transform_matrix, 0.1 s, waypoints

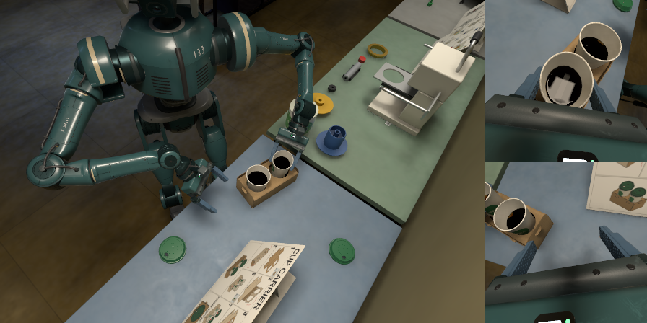R 425 5 928, 45 55 -70, 78 -63 1, 110. L 373 274 889, 47 -57 -67, -76 -65 1, 73. Base. Camera 824 -141 1769, -48 27 -83, 40 92 6
right matrix: 0.439 0.778 0.449 0.425 0.551 -0.628 0.550 0.005 0.710 0.006 -0.704 0.928; gripper: 0.110
left matrix: 0.444 -0.761 0.473 0.373 -0.507 -0.649 -0.568 0.274 0.739 0.012 -0.674 0.889; gripper: 0.073
base: 0.000 0.000 0.000

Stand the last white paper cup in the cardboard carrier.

right matrix: 0.436 0.781 0.447 0.424 0.553 -0.624 0.552 0.005 0.710 0.006 -0.704 0.928
left matrix: 0.444 -0.759 0.477 0.372 -0.508 -0.652 -0.564 0.273 0.738 0.009 -0.675 0.877; gripper: 0.069
